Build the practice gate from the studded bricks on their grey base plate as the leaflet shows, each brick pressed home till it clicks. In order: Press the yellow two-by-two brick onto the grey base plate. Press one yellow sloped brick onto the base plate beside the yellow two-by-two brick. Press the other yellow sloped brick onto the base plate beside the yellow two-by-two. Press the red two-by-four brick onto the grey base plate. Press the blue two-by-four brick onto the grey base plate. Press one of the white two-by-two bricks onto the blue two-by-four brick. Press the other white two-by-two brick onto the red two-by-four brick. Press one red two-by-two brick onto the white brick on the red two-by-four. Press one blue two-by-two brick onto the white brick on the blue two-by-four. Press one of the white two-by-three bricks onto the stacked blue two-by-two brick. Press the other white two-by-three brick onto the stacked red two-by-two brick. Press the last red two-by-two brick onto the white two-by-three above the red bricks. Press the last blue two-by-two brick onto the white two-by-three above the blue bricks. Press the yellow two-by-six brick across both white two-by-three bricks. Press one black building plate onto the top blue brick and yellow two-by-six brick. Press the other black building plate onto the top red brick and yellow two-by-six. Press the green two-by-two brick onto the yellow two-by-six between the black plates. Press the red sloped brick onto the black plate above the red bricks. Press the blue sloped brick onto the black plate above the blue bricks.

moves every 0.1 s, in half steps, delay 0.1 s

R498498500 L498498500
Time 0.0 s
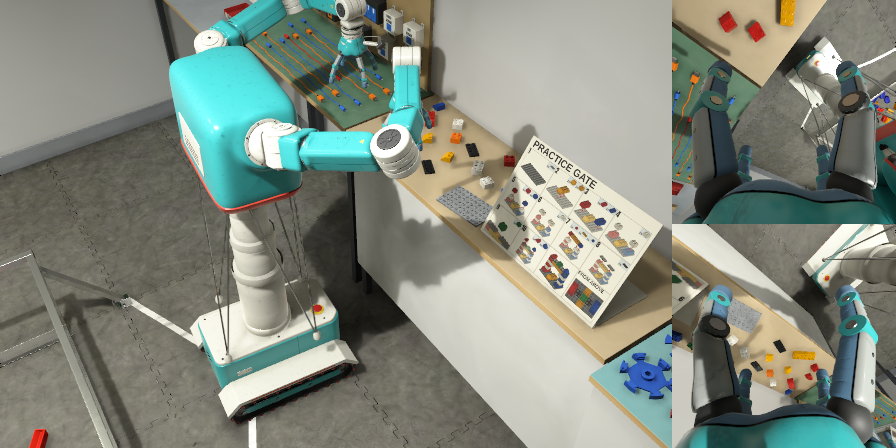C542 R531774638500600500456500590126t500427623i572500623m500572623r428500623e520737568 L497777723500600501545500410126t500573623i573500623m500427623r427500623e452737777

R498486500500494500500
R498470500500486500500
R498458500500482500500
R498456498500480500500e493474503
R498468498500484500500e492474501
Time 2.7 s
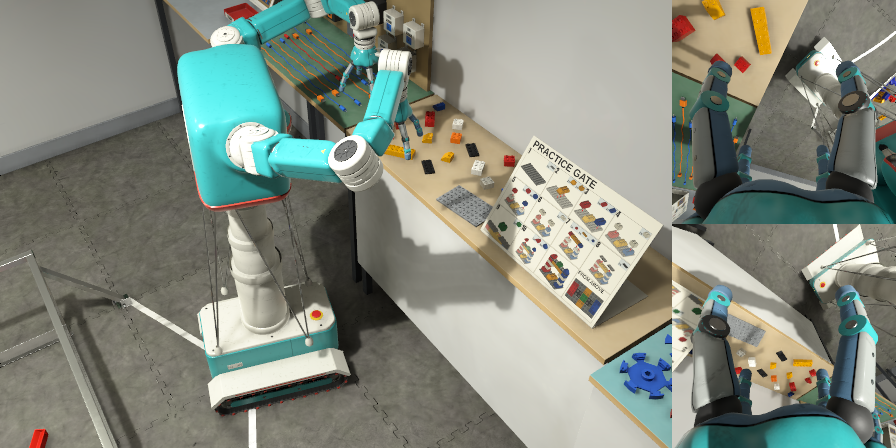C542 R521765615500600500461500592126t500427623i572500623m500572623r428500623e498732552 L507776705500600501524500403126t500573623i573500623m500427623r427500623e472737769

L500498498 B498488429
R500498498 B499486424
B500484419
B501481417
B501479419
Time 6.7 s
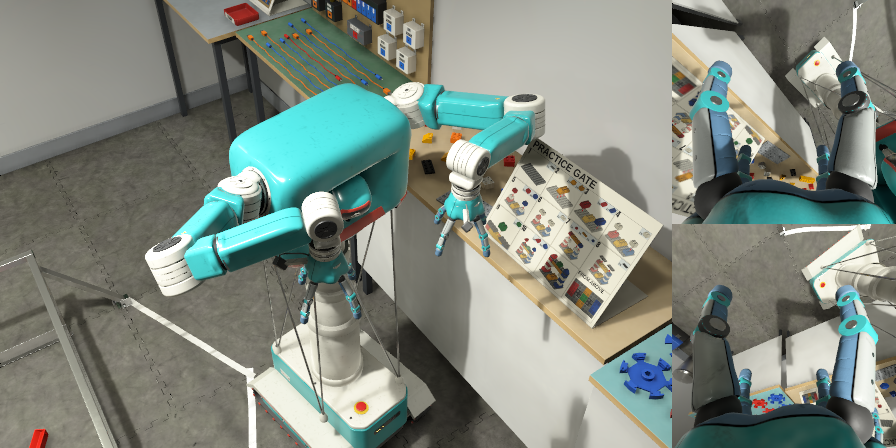C542 R484765485500600501564500577126t500427623i572500623m500572623r428500623e413732481 L558777539500600500425500434126t500573623i573500623m500427623r427500623e596737599

B510454524
hold
hold
hold
hold
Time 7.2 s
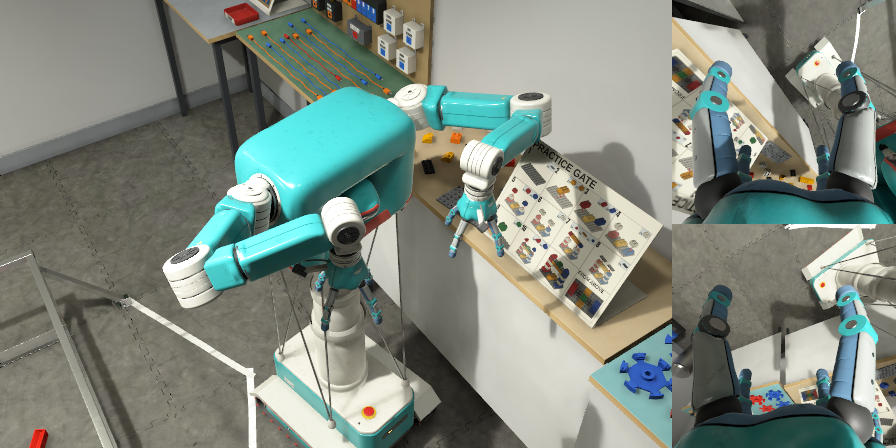C542 R493765483500600500560500580126t500427623i572500623m500572623r428500623e424732472 L563777540500600500428500430126t500573623i573500623m500427623r427500623e601737599

R494498499
L497496501
hold
hold
hold
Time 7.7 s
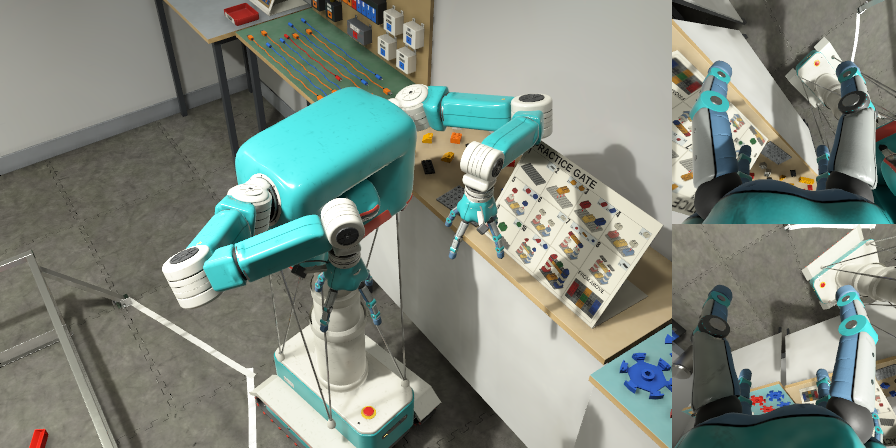C542 R492765482500600501561500579126t500427623i572500623m500572623r428500623e423732473 L563777539500600500428500431126t500573623i573500623m500427623r427500623e601737599

hold
B500500500 E506500
E527500
E558500
R489496503 L494496499 E592500
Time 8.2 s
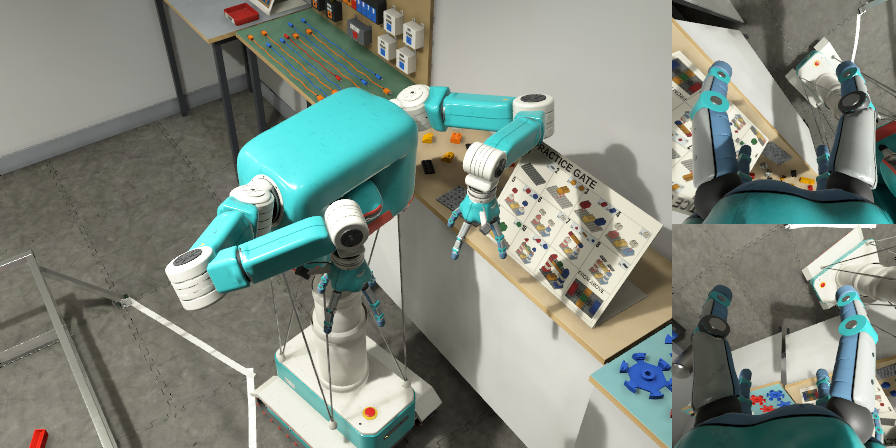C542 R494766481499600501561500579126t500427623i572500623m500572623r428500623e424732472 L564777538500600500428500431126t500573623i573500623m500427623r427500623e601737598

R490494505 E619500
L499498502 E635500
L504500501 E636500
E624500
R497496504 E598500
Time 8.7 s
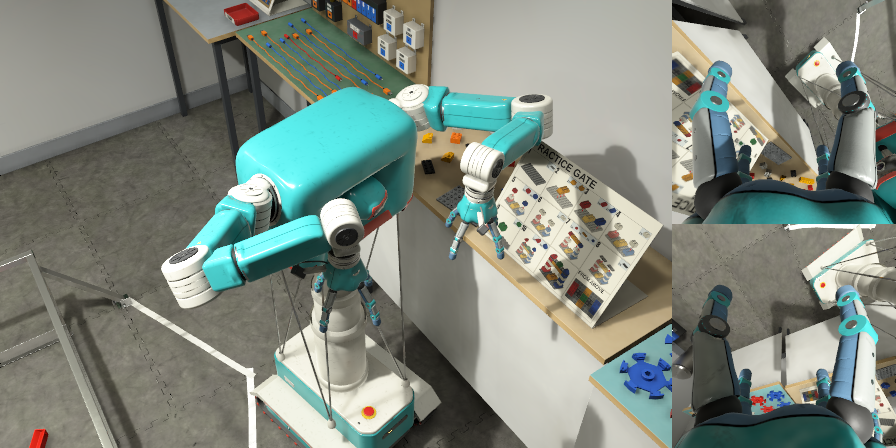C542 R492765482500600501561500579126t500427623i572500623m500572623r428500623e422732473 L563777538500600500428500431126t500573623i573500623m500427623r427500623e601737598

E562500
R502498500
hold
hold
hold
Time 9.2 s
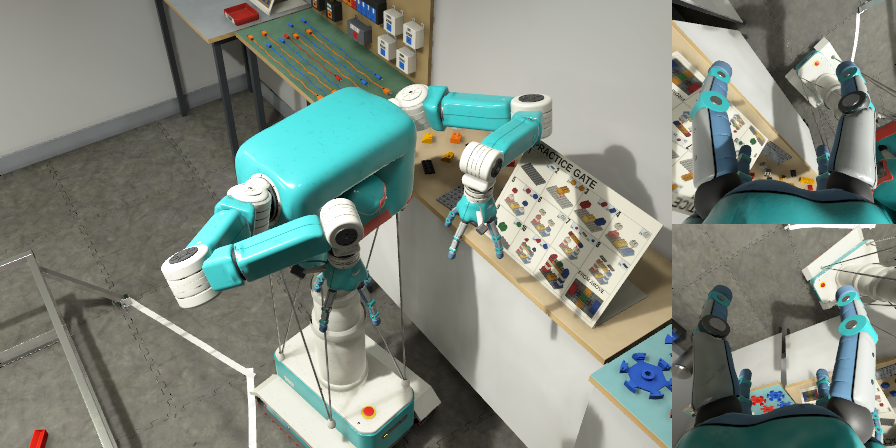C542 R491765482500600501561500579126t500427623i572500623m500572623r428500623e423732473 L563777539501600500428500431126t500573623i573500623m500427623r427500623e601737598

L500498502
hold
Lt500497500i497500500m500503500r503500500
L500484504t500489500i489500500m500511500r511500500
L507466509t500488500i488500500m500512500r512500500e499474512
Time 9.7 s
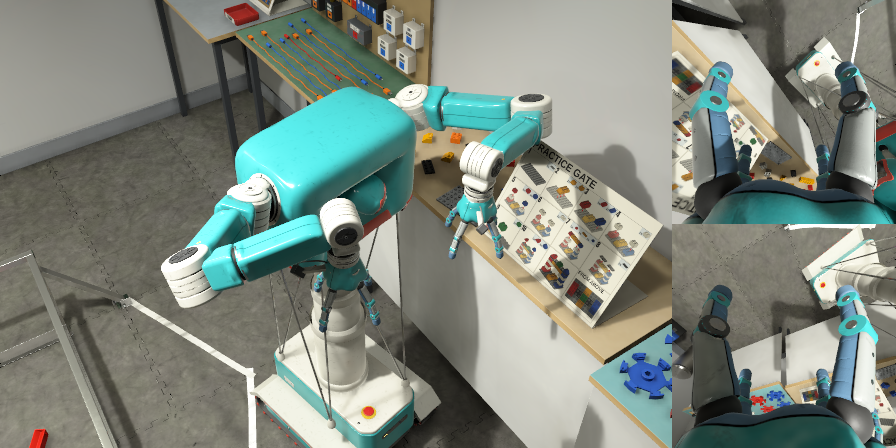C542 R491765482500600501561500579126t500427623i572500623m500572623r428500623e423732473 L563776539501600500428500431126t500571623i571500623m500429623r429500623e601737598

L527458523t500490500i489500500m500511500r511500500e508458535
L549460541500502500500t500493500i489500500m500511500r511500500
L569472556t500494500i489500500m500511500r511500500
L580488567500504500500t500495500i489500500m500511500r511500500
L587494570t500495500i489500500m500511500r511500500
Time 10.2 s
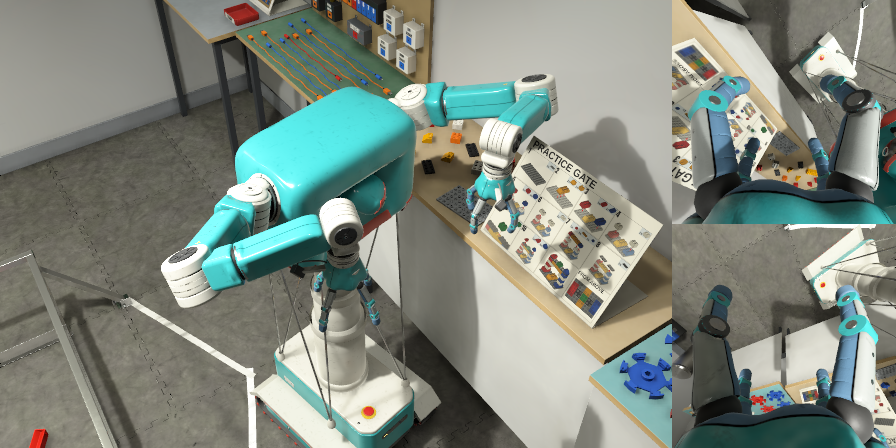C542 R491765482500600501561500579126t500427623i572500623m500572623r428500623e423732473 L575768549500600500427500432094t500555624i552500623m500448624r448500623e605731609

L585496571500502500500t500493500i489500500m500511500r511500500
L585496571500502500500t500492500i488500500m500512500r512500500
L587498568t500491500i488500500m500512500r512500500
L587498568500502500500t500492500i488500500m500512500r512500500
L587498570500504498500t500490500i494500500m500506500r506500500e503502580
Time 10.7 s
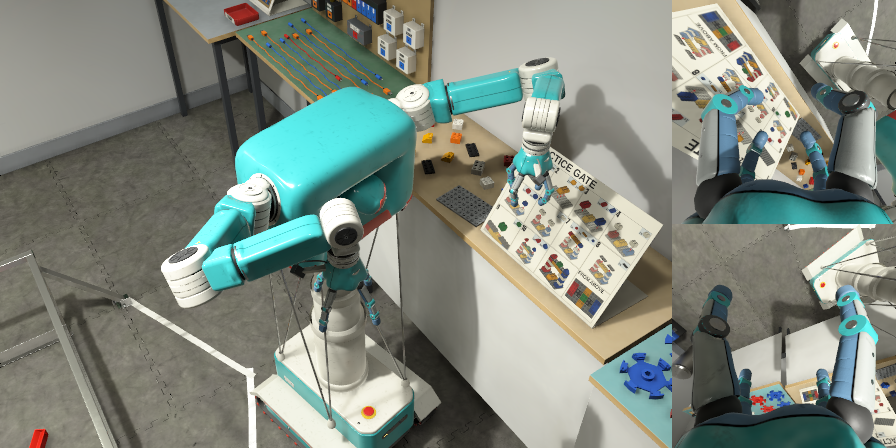C542 R491765482500600501561500579126t500427623i572500623m500572623r428500623e423732473 L599768568500600499425500434067t500545624i536500624m500464624r464500624e613735633

L587496570t500488500i494500500m500506500r506500500
L585496571502502500500t500488500
L585498571502502500500t500494498i488500497m500512497r512500497
L587498568500502500500t500497500i499500500m500501500r501500500
L587498568500502500500t500498500i501500500r499500500
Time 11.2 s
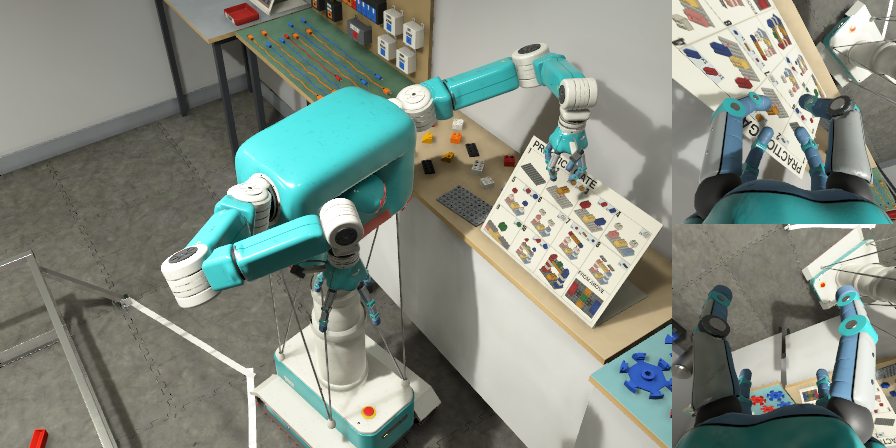C542 R491765482500600501561500579126t500427623i572500623m500572623r428500623e423732473 L623768587500600500424500436041t500530623i525500623m500475623r475500623e612736653

L587498570500504498500m500496501
L587498570
L585498569500502500500
L582508567500502500500
L578524563
